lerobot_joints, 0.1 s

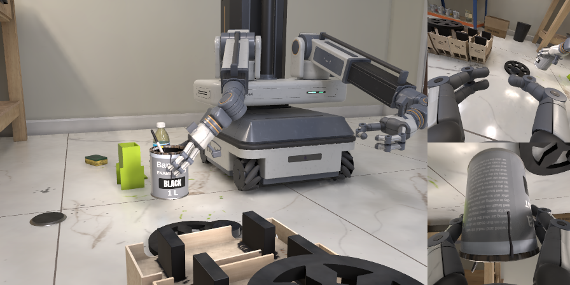R joints 25 66 28 -54 -60 7, 402 -522 171, -8 -74 -67, 100 -10 0, 101, tips 0 -61 146, 12 57 147, -12 57 147. L joints -1 72 211 80 -76 -6, 689 -80 266, 16 -96 -24, -97 -20 15, 29, tips 0 24 129, 12 -22 131, -12 -23 131. Torso joints 12. Camera 1467 -764 454, -93 32 -20, 33 94 0
{"right_j1.pos": 24.8, "right_j2.pos": 65.5, "right_j3.pos": 28.2, "right_j4.pos": -54.2, "right_j5.pos": -60.2, "right_j6.pos": 7.1, "right_grip.pos": 80, "right_thumb_x.pos": 0.0, "right_thumb_y.pos": -61.2, "right_thumb_z.pos": 145.5, "right_index_x.pos": 11.5, "right_index_y.pos": 56.9, "right_index_z.pos": 146.8, "right_middle_x.pos": -11.5, "right_middle_y.pos": 56.6, "right_middle_z.pos": 146.9, "left_j1.pos": -1.5, "left_j2.pos": 71.9, "left_j3.pos": 211.3, "left_j4.pos": 80.0, "left_j5.pos": -75.6, "left_j6.pos": -6.4, "left_grip.pos": 23, "left_thumb_x.pos": 0.0, "left_thumb_y.pos": 23.6, "left_thumb_z.pos": 129.4, "left_index_x.pos": 11.5, "left_index_y.pos": -22.3, "left_index_z.pos": 130.8, "left_middle_x.pos": -11.5, "left_middle_y.pos": -22.8, "left_middle_z.pos": 131.1, "t1.pos": 11.7}

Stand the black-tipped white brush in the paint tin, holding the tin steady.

{"right_j1.pos": 29.6, "right_j2.pos": 66.2, "right_j3.pos": 37.5, "right_j4.pos": -53.4, "right_j5.pos": -63.4, "right_j6.pos": 8.6, "right_grip.pos": 68, "right_thumb_x.pos": 0.0, "right_thumb_y.pos": -27.7, "right_thumb_z.pos": 145.5, "right_index_x.pos": 11.5, "right_index_y.pos": 32.8, "right_index_z.pos": 146.8, "right_middle_x.pos": -11.5, "right_middle_y.pos": 32.5, "right_middle_z.pos": 147.0, "left_j1.pos": -1.5, "left_j2.pos": 71.9, "left_j3.pos": 211.4, "left_j4.pos": 80.0, "left_j5.pos": -75.6, "left_j6.pos": -6.4, "left_grip.pos": 23, "left_thumb_x.pos": 0.0, "left_thumb_y.pos": 23.9, "left_thumb_z.pos": 130.1, "left_index_x.pos": 11.5, "left_index_y.pos": -22.4, "left_index_z.pos": 130.7, "left_middle_x.pos": -11.5, "left_middle_y.pos": -22.9, "left_middle_z.pos": 131.0, "t1.pos": 12.0}
